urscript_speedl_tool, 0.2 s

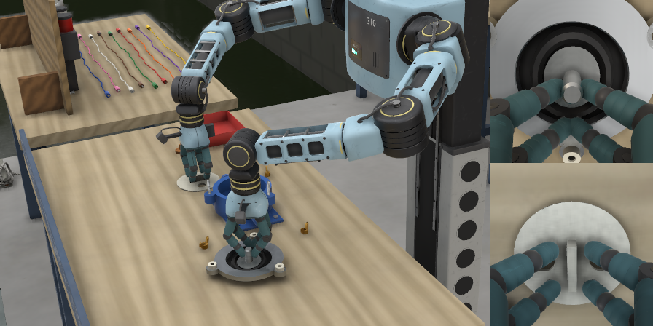R -174 880 1832, 1 100 0, -33 0 94, 19, tips 19 -17 131, 19 18 131, -19 17 131, -19 -17 131. L -45 870 1447, 0 100 0, -99 0 16, 8, tips 19 13 130, 19 -12 130, -19 -5 130, -19 4 130. Base. Camera 907, -3 42 90, 100 6 0

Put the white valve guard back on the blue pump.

speedl(in_tool([-0.002, -0.002, 0.012, 0.00, 0.00, 0.00]), a=5) # right
rq_move(211) # right
set_thumb([0.000, 0.000, 0.000]) # right
set_index([0.000, 0.000, 0.000]) # right
set_middle([0.000, 0.000, 0.000]) # right
set_ring([0.000, 0.000, 0.000]) # right
speedl(in_tool([0.000, 0.000, 0.000, 0.00, 0.00, 0.00]), a=5) # left
rq_move(255) # left
set_thumb([0.000, 0.000, 0.000]) # left
set_index([0.000, 0.000, 0.000]) # left
set_middle([0.000, 0.000, 0.000]) # left
set_ring([0.000, 0.000, 0.000]) # left
set_base([0.000, 0.000, 0.00])
